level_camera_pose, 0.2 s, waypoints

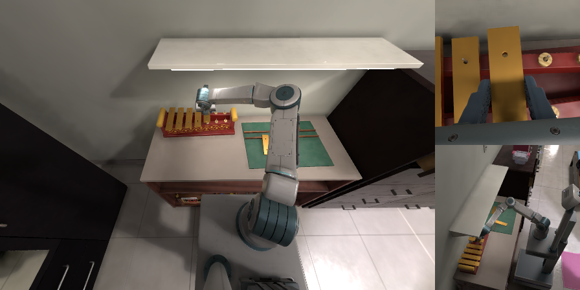R -67 628 684, -2 86 51, 100 -1 5, 39. Base. Camera 776, 0 82 57, 100 0 0
R483657421498586551600499505039 B500500500

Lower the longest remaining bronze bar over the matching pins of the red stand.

R483662421498586550600499505029
